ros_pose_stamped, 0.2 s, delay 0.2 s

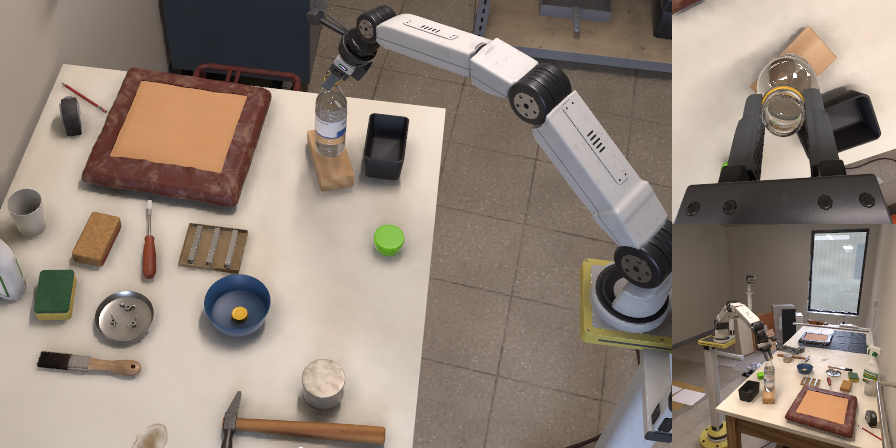R 683 -366 256, 42 -13 -90, -30 -95 0, 25. Camera 521 1009 1626, 6 -60 -80, -99 -14 2
pose: {position: {x: 0.6832, y: -0.3662, z: 0.2558}, orientation: {x: 0.963, y: -0.147, z: 0.222, w: 0.032}}
gripper: {position: 0.0253}

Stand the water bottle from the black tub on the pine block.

pose: {position: {x: 0.6824, y: -0.3674, z: 0.2432}, orientation: {x: 0.963, y: -0.148, z: 0.222, w: 0.030}}
gripper: {position: 0.0161}
